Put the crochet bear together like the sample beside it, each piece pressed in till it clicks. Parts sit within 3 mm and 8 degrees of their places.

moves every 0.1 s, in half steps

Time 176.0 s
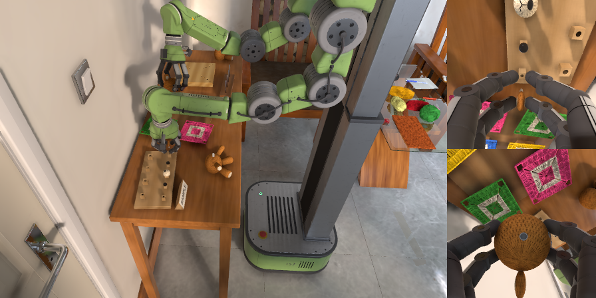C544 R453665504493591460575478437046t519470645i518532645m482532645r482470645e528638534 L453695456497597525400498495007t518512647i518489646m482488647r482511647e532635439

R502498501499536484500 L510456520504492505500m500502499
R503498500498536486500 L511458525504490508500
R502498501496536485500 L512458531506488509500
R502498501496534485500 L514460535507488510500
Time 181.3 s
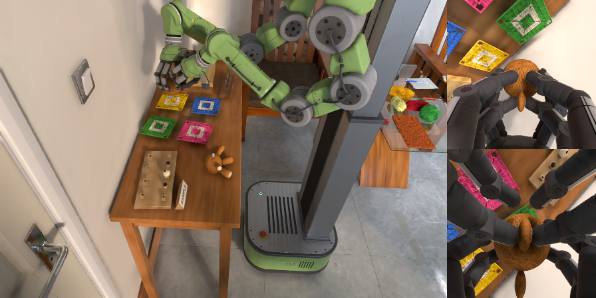C544 R453665504493592461433466434046t519470645i518532645m482532645r482470645e527642534 L461657499441574532428469438010t518513647i518487647m482488646r482512646e559642444

Lt500507500m500493500r500507499
Lm500493500r500507500
Lr500504501
hold
hold
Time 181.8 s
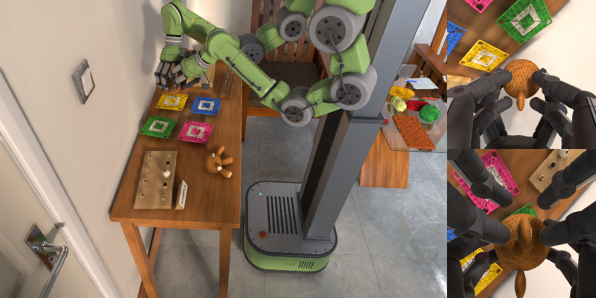C544 R453665504493592461433466434046t519470645i518532645m482532645r482470645e527642534 L461657499441574532428469438022t518519647i518481647m482481646r482519646e559642444

L506494499
L508490499
L512482497497500500500
L514476495496502502500
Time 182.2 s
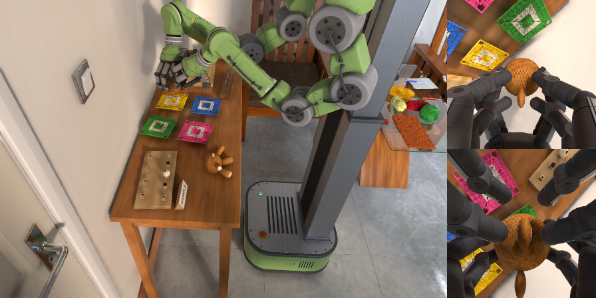C544 R453665504493592461433466434046t519470645i518532645m482532645r482470645e527642534 L462655498441575531428469438022t518519647i518481647m482481646r482519646e560641444

L514478495
L511486498
L506492499
L503496500
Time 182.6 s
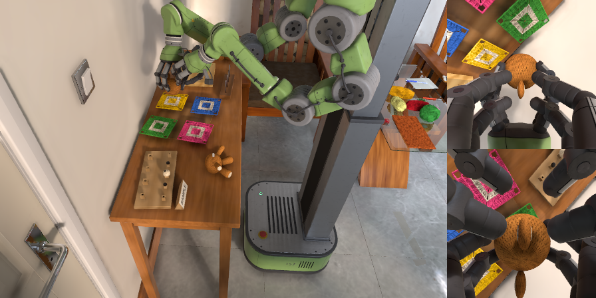C544 R453665504493592461433466434046t519470645i518532645m482532645r482470645e527642534 L464652498441574531428468439022t518519647i518481647m482481646r482519646e561641444

hold
hold
L502498501499500502500t500494500i500505500m500505500r500496500
L502500501
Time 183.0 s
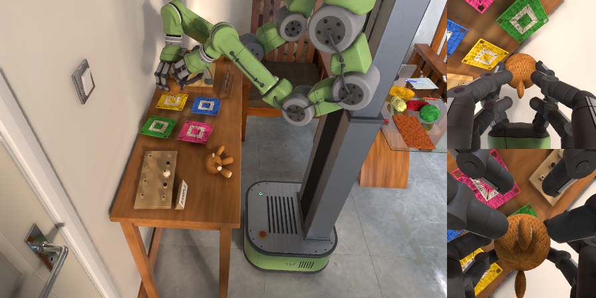C544 R453665504493592461433466434046t519470645i518532645m482532645r482470645e527642534 L464652498441574531428467439018t518516647i518483647m482482647r482518646e561641444

Lt500494500i500505500r500496500
Lt500494500i500505500m500505500r500496500
L503500500t500494500i500505500m500505500r500496500
Lt500494500i500505500m500505500r500496500
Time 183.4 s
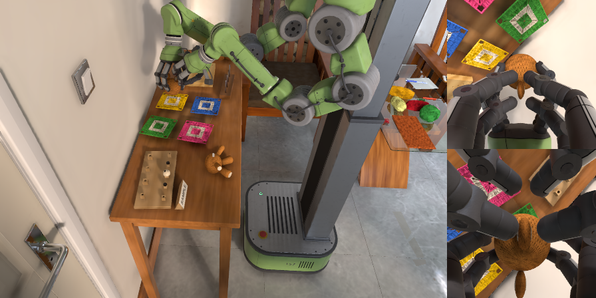C544 R453665504493592461433466434046t519470645i518532645m482532645r482470645e527642534 L464652498440574530428467439004t518508647i518489647m482488647r482513646e561641444

L500502500t500495500i500505500m500505500r500496500
L499504502i500505500m500505500r500496500
R503498500 L496510502i500505500m500505500r500496500
R504496498 L494516501m500504500r500495500
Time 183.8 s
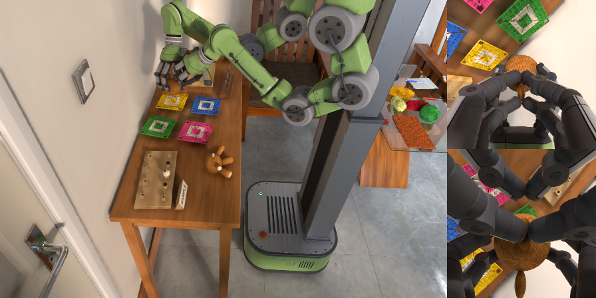C544 R453665504493592461433466434046t519470645i518532646m482532645r482470645e527642534 L463654498440574531428467439000t518506647i518492648m482493647r482509646e560641444

R504490498497500500500 L494518501498500499500m500503500r500495500
R504486495 L496518499t500495498i500505497m500504498r500497498
R504484495 L498518499t500494497i500507497m500507497r500494497
R504488498 L501514498500500497500i500507497
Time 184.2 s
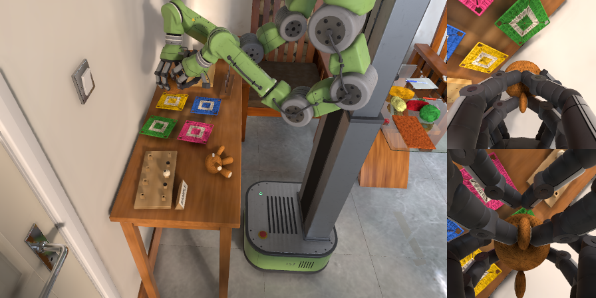C544 R454664503493591460433466434046t519470645i518532646m482532645r482470645e527641534 L462656498441575530427467440000t518505647i518493647m482491648r482513648e560642444

R503492500
hold
R501492498498500499500 Lt500496498i500506497
hold
hold
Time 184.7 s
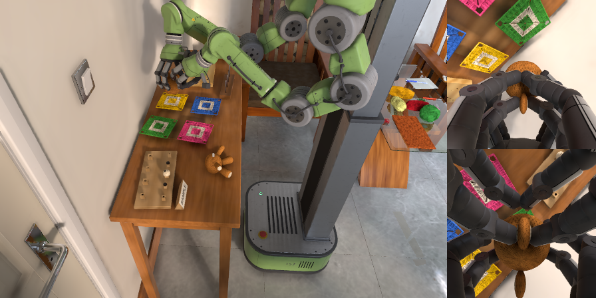C544 R454664503493591459433465434046t519470645i518532646m482532645r482470645e527641534 L462656498441575531427467440000t518505647i518493647m482492647r482514648e560642444

Lt500496498
Lr500492497
R502502501 L500506500500500500500t500490494i500515492m500513493r500482492
R500506503502500501500 L498506503t500486492i500521489m500518490r500477489
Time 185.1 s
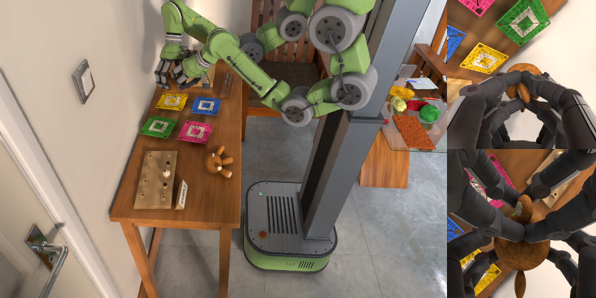C544 R454664503493591459433465434046t519470645i518532645m482532645r482470645e527641534 L462657498441575530427467440000t518504646i518494646m482497646r482510647e560642444

R500508503 L498504503t500485492i500522488m500519489r500476488
R502508504503500500500 L498500503t500484492i500523487m500521488r500476487
L500498500502500501500t500483491i500525486m500522487r500475486
L501494498t500482490i500526485m500523486r500474485
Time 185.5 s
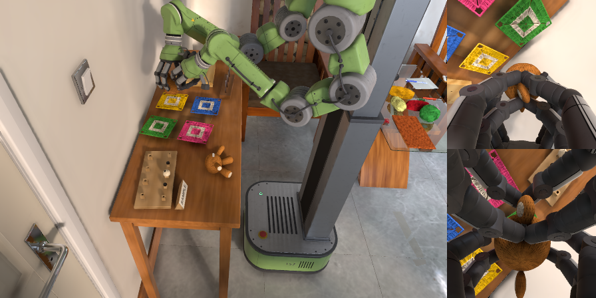C544 R453665504493592460433466434046t519470645i518532645m482532645r482470645e527642534 L461658499441575530427468439000t518504646i518494646m482496646r482509647e559642444

Lt500481489i500527484m500525484r500473484
Lt500480489i500528483m500526483r500472483
Li500529482m500527482r500471482
L502494501t500479488i500530481m500528481r500470481
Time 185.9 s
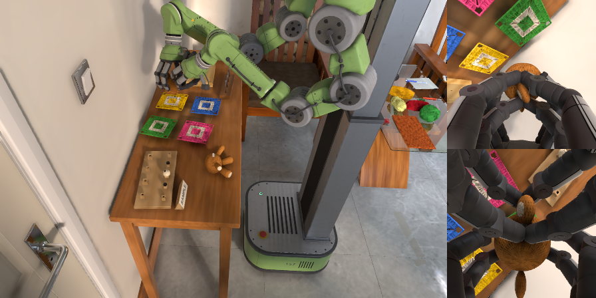C544 R453665504493592460433466434046t519470645i518532645m482532645r482470645e527641534 L461658499441575531427468439000t518504646i518494646m482496646r482509647e560642444

Lt500478487i500532480m500529480r500469480
Li500533479m500530479r500467479
Lt500477486i500534478m500531478r500466478
Lt500476485i500534477m500532477r500465477
Li500535476m500533476r500465476
Lt501475484i500536475m500534475r500464475
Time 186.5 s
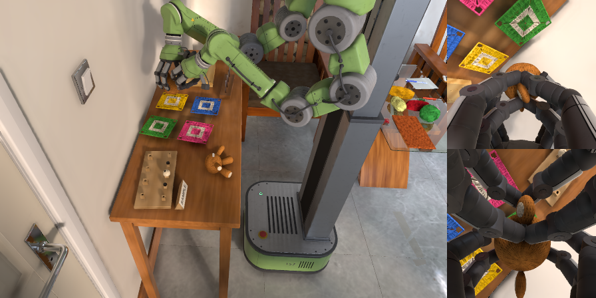C544 R453665504493592460433466434046t519470645i518532645m482532645r482470645e527641534 L461658499441575531427468439000t518503646i518494646m482496646r482509647e559642445

L502496501497500500500t501474483i500537474m500535474r500463474
L502496501497500498500i500538473m500536473r500462473
L499496502495498496500t500473482i500539472m500537472r500461472
L498496503494496495500t500472481i500540470m500537470r500460470
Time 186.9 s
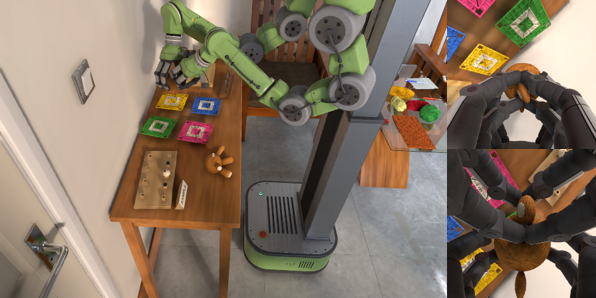C544 R453665504493592460433466434046t519470645i518532645m482532645r482470645e527641534 L461658499442576528427467440000t519503646i518494646m482496646r482509647e558641445

L498496506494496495500t500471480i500540469m500538469r500459469
L498498506495498496500i500541468m500539468r500459468
L498498503497498498500t500470479i500542467m500540467r500458467
Lt500469478i500543466m500541466r500457466
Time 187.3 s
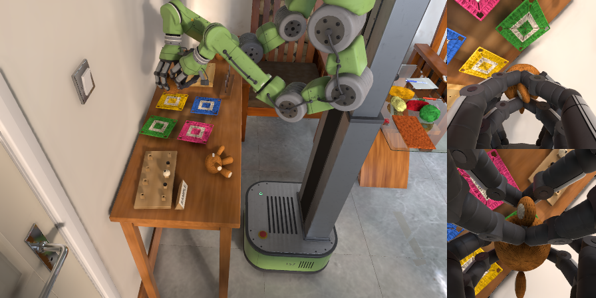C544 R453665504493592460433466434045t519471645i518532645m482532645r482470645e527641534 L461658500444579524427467440000t518503646i518494646m482496646r482509647e556640447

L500498500t500474483i500537473m500536473r500462473
Lt500473482i500538472m500537472r500461472
Lt500468476i500545462m500543462r500455462
L500500500t500467475i500546461m500544461r500454461
L501500498i500546460m500544460r500453460
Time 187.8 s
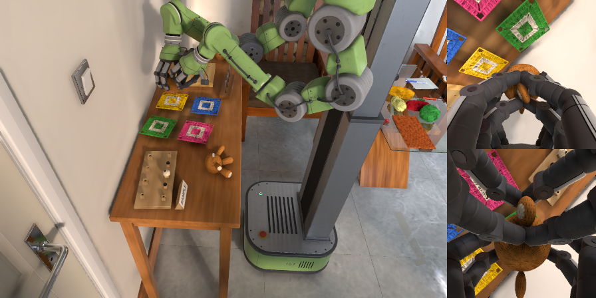C544 R453665504493592460433466434045t519471645i518532645m482532645r482470645e527641534 L461657499444579524427467439000t518503646i518494646m482496646r482509647e555640447

L505500496502502501500t500466474i500547459m500545459r500453459
L506502495t500466473i500548457m500545457r500452457
L509500491t500465472i500548456m500546456r500451456
L513498489498498499500i500549455m500547455r500451455
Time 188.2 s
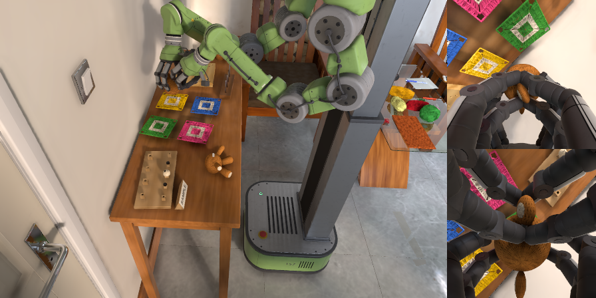C544 R453665504493591460433466434046t519470645i518532646m482532645r482471645e527642534 L461658499444579525427467440000t518503645i518494646m482496646r482509647e557640446

L513496489t500464471i500549454m500547454r500450454
L513496489497498498500t500464470i500550452r500451452
Rt499543477i500441460r500559459 L510498493t500463469i500550451
L508500496i500551450m500543456r500450451
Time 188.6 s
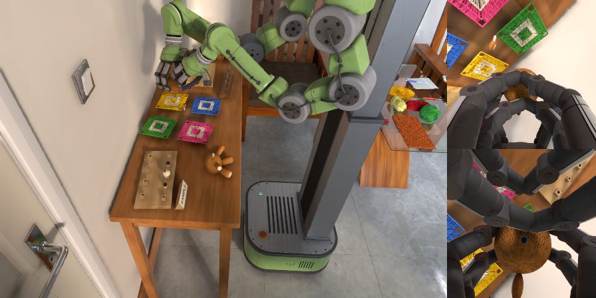C544 R453665504493592461433466434043t519472644i518531645m482532645r482470645e527642534 L463657497445580523427467439000t518502645i518494646m482500643r482508646e558640446

Lt501463468i500551449m500544455r500449450
Lt501462467i500552447m500544453r500449448
Lt501462466i500552446m500545452r500448447
L503498500t500461466i500553445m500545451r500448446
Lt500463467i500551447m500544453r500449448
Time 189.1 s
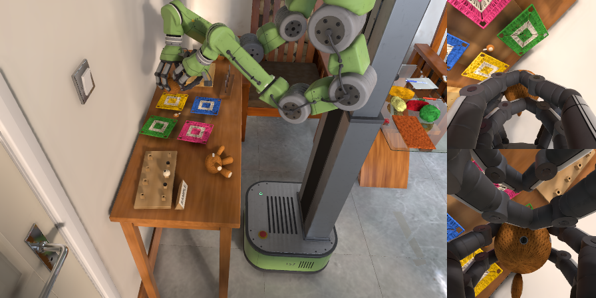C544 R453665504493592461433466434043t520472644i518530645m482532645r482470645e527642534 L464657496445580523427467439000t519502645i518494646m482500643r482508646e558640446

L504494498t500468473i500547456m500539462r500454457
L510488497t500473479i500541466m500533471r500459467
R504496508500502500500 L516478494t500479484i500535475m500526479r500466475
R507494517500504500500 L521472491t500485489i500526483m500518486r500474483
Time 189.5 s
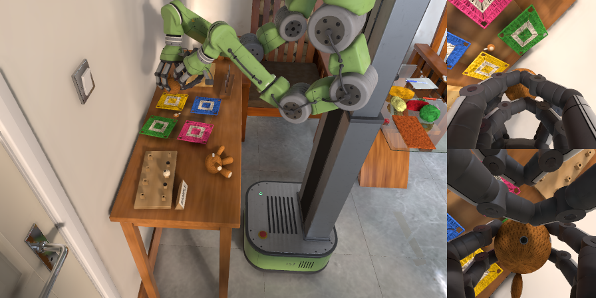C544 R453665504493592461433466434043t520472644i518530645m482532645r482470645e527642534 L465655496445580523427467439000t519503645i518494646m482500643r482508646e559639445

R513490534500508500500 L519474491t500491494i500517490m500510493r500484490
R518484550500510500500e507504510 L514482495t500497498i500506497m500501499r500494496e505488496
R525480572500514500500 L508490499t500501500i500499500m500495502r500501500
R527478586500516500500 Lr500501500
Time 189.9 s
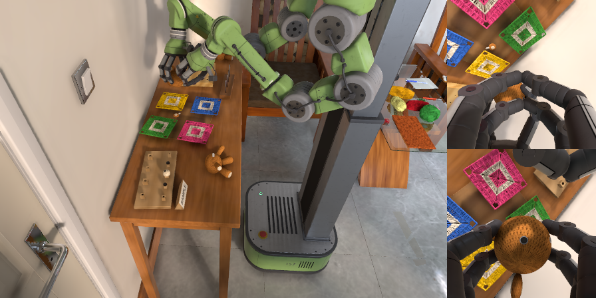C544 R457662514490592461428466439043t520472644i518530645m482532645r482470645e530643538 L468651495445580523427467439000t519506645i518494645m482496643r482509645e560638444

R529478593500518500500 Lt500505501i500496502m500492503r500504502
R532476592500518500500 Li500497502r500503502
R532476592500520500500 Lt500503501i500499501m500496502r500501501
R530476588501518498500 Li500502500r500498500
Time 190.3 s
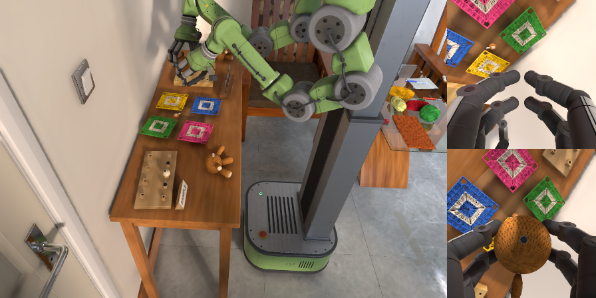C544 R463658534484591462421465449043t520472644i518530645m482532645r482470645e539638544 L468651495445580523427467440004t519511646i518490647m482489646r482512647e560638444

R526480578501516498500 Lm500500501r500497500
R522482565503514500500 Lt500499500i500503500m500502500r500496500
R516488546503510500500 Lt500503500m500503500r500496500
R509492529501506498500 Li500502500m500504500r500496500
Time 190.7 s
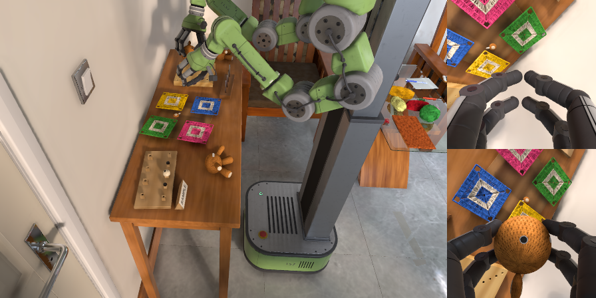C544 R467654548481592465416466457043t520472644i518530645m482532645r482470645e543633548 L468651495445580523427467439002t519511646i518493647m482490646r482508647e560638444

R506496512 Lt500502500
Lt500502501m500504500
R503498500502500501500 Lt500486493i500523487m500521488r500477487
R501498498 Lt500469480i500543464m500542466r500457464
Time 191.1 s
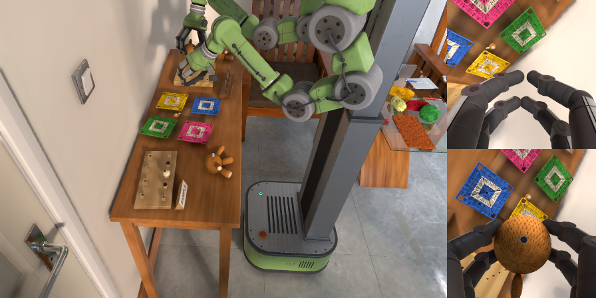C544 R468654550481592465416466458043t520472644i518530645m482532645r482470645e544632548 L468651495445580523427467439000t519511645i518498645m482494646r482505647e560638444

Lt500502501i500497501m500501500r500499500
Lt500501502i500495503r500501501
Lt500501502i500494503m500499501r500502501
Lt500498500i500497501m500501500 B502498500
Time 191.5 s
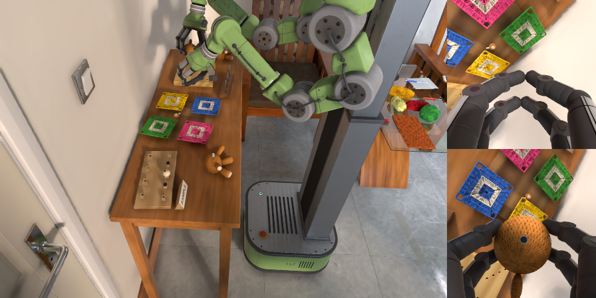C544 R467654550481592465416466458043t520472644i518530645m482532645r482470645e544633548 L468651495445580523427467439000t519511646i518496647m482493647r482507648e560638444

Lt500497500r500499499 B509491500
Lt500496500 B516484500
Li500501500 B517482501
L494504508498500499500t500496500 B510489500
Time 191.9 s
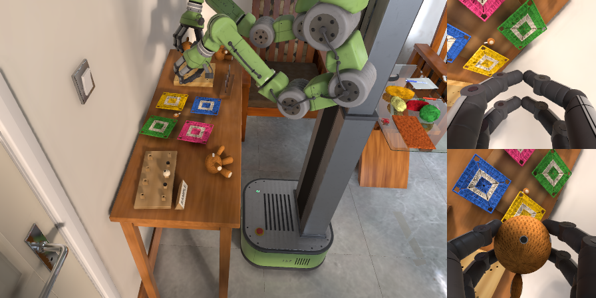C544 R463654554480592466416466458043t520472644i518530645m482532645r482470645e539633554 L463651499445580523428467439000t519508647i518494647m482493647r482507647e555638450

Lt500484491i500525485m500525485r500475485
Lt500468477i500545462m500545463r500455462
L516490484t500471479i500542465m500541466r500458466
Lt500478485i500534475m500533476r500466475
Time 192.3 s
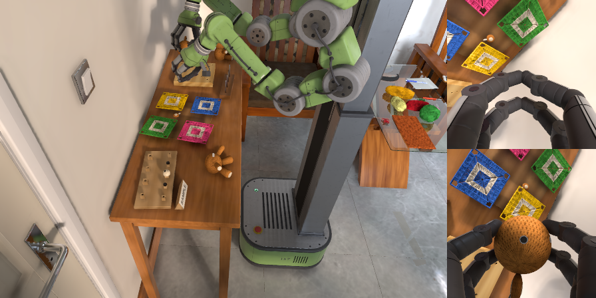C544 R462654556480592466416466458043t520472644i518530645m482532645r482470645e539633554 L463651501445580523427467439000t519505645i518496646m482496645r482505646e555638450

Lt500485491i500526483m500525484r500474484
Lt500492495i500517491m500515491r500484491
Lt500499498i500507496m500505496r500494496
Lt500502500i500501499m500501499r500499499
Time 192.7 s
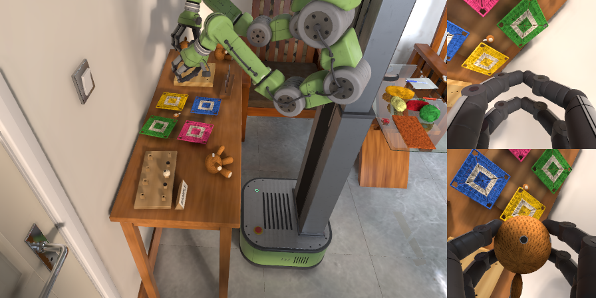C544 R462654556481592465416467458043t520472644i518530645m482532645r482470645e538633554 L462651501445580523427467440000t519507645i518496646m482494645r482505646e554637451

Lt500501499m500501499
hold
Lt500502500i500499500m500499500r500501500
Lt500513504i500483506m500484505r500516505
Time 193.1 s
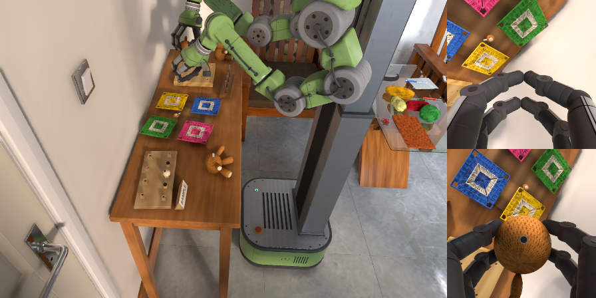C544 R462654556480592466416466458043t520472644i518530645m482532645r482470645e538633554 L463651501445580523427467440000t519510645i518495646m482493645r482507646e555637451

Lt500541508i500456509m500461508r500543508
Lt500558502i500447504m500439502r500551504
Lt500544499i500453498m500455499r500546498
Lt500526494i500467493m500467493r500535493
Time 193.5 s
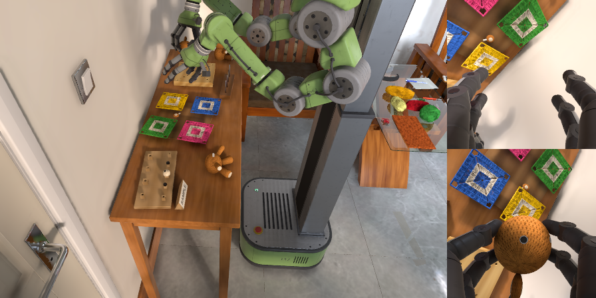C544 R462654556481592465416466458043t520472644i518530645m482532645r482470645e538633555 L462651501445580523427467440104t519564650i518444653m482439652r482556652e555637451

Lt500512496i500480494r500520494
hold
Li500496498m500498499
L500500500t500494500i500504499m500505499r500496499
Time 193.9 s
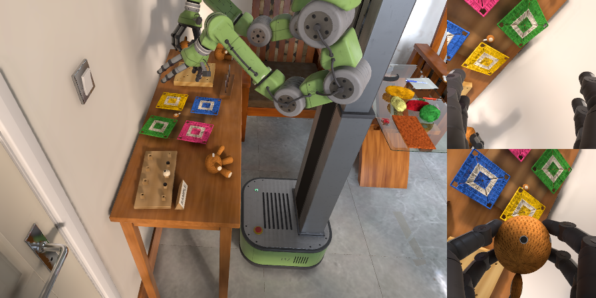C544 R462654556481592465416466458043t520472644i518530645m482532645r482470645e538633555 L462651501445580523427467440126t519576647i518425647m482425647r482575647e555637451

L500502500498502499500t500487500i500511500m500511500r500489500
Rt498542478i501441461m501439457r501559458 L499506502497504498500t500488500i500511499m500511499r500489500
L498510503497506498500t500491499i500509499m500510499r500490499
L496516505496510495500t500493499i500510499m500510499r500489499
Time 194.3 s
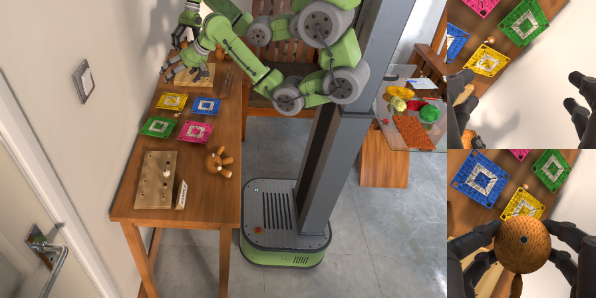C544 R462654556481592465416466458043t520472644i518530645m482532645r482470645e538633555 L462653502447581523425467442109t519562647i518438647m482438647r482562647e554637451

L495520506493512493500t500494500i500511500m500511500r500489500
L493526510490514490500t500494500i500511500m500512500r500488500
L492528511490518490500t500494501i500512500m500513499r500487499
L491532513491520489500t500493500i500512495m500512494r500488494
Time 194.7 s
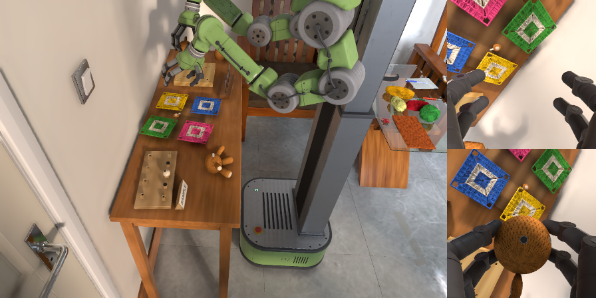C544 R462654556481592465416466458043t520472644i518530645m482532645r482470645e538633555 L460658504454586523418469452087t519554647i518451647m482452646r482548646e549636454

L491534513488520489500t500492500i500512491m500513489r500487489
L492534511488518489500t500492499i500512485m500512486r500488486
L492532511488518489500t500491496i500511489m500511490r500489490
L491532513488520489500t500491492i500510493m500510495r500490495
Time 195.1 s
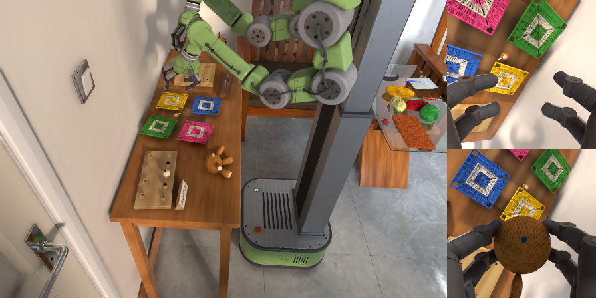C544 R462654556481592465416466458043t520472644i518530645m482532645r482470645e538633554 L458666506465591521410473467060t519544645i518468633m482469632r482531632e543635457

L491532513488520489500t500490488i500509497m500504498r500496498
L491532513489518487500t500489488i500503499m500504499r500496499
L491532513491518489500t500490492i500503500m500503500r500497500
L492534511490520490500t500492496r500497500
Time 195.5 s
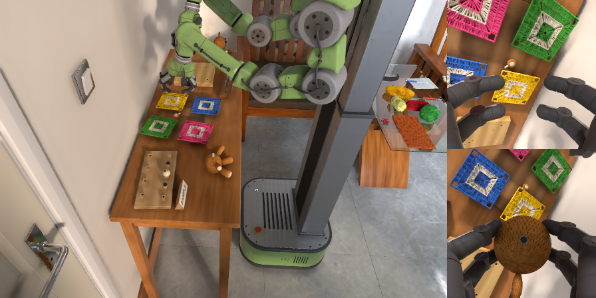C544 R462654556481592465416466458043t520472644i518530645m482532645r482470645e538633554 L456672509474595518405478480041t519531633i518475631m482474631r482526631e536632461

L492534511488520489500t500502502i500505499m500504499r500496499
L491532513488518489500t500491496i500518492m500517492r500483492
L491532513490518490500t500498499i500501499m500501499r500499499
L491534513490520490500t500497499i500495502m500496502r500504502
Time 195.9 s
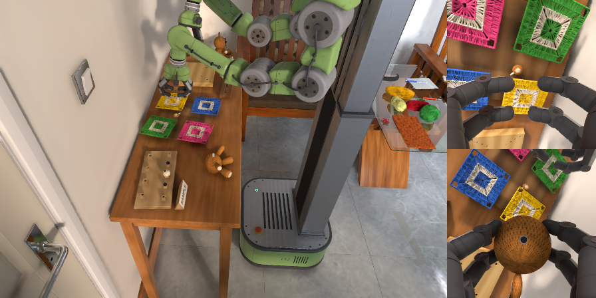C544 R462654556480592465416466458043t520472644i518530645m482532645r482470645e538633554 L454680512486598512401486497021t519523629i518486627m482485627r482515627e529630466

L491532513488520489500
L491534513488518489500
L491538513490518490500
L492542511490518490500m500499500
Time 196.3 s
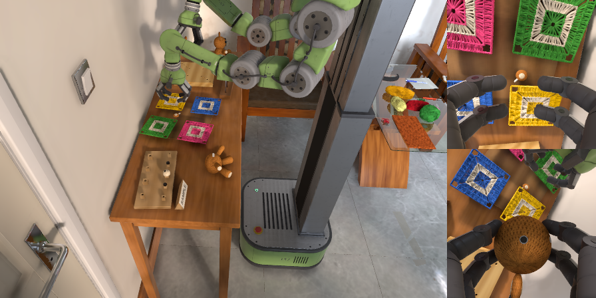C544 R462654556481592465416466458043t520472644i518530645m482532645r482470645e538633554 L452688515495600505401494512032t519524631i518477631m482477631r482523631e521626471

L493544510491516491500
L495544506495510494500
L499540502
L501530498
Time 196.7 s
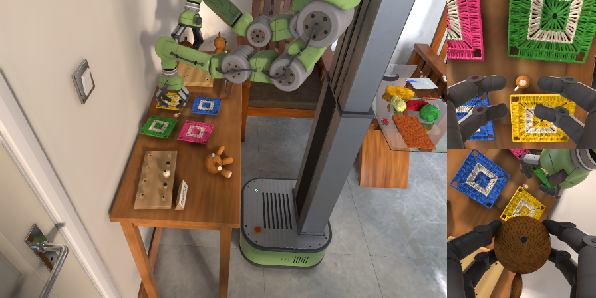C544 R462654556481592465416466458043t520472644i518530645m482532645r482470645e538633554 L451698517501600500402501519032t519524631i518476631m482477631r482523631e515625476

L502518497
L502510497
hold
hold
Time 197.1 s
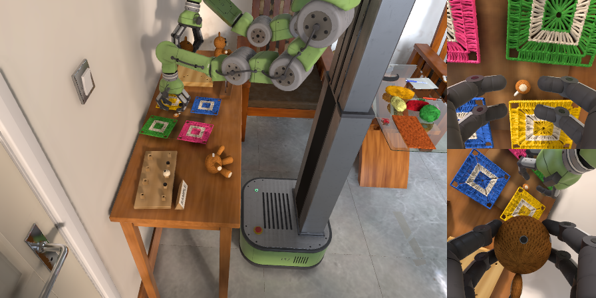C544 R462654556481592465416466458043t520472644i518530645m482532645r482470645e538633554 L451701517500600500402500519032t519524631i518476631m482477631r482523631e515626476

hold
L503504500500502500500
L500512500
Ri501441462m501439456r501559458 L500524500500504500500
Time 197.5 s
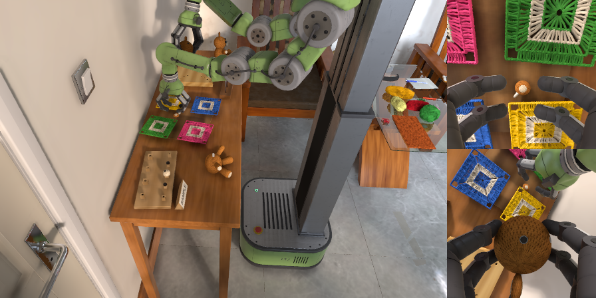C544 R462654556481592465416466458043t520472644i518530645m482532645r482470645e538633554 L451703517500600500402500520032t519524631i518476631m482477631r482523631e515627476

L499532502
L500534500
L500530500
L501528498500502503500
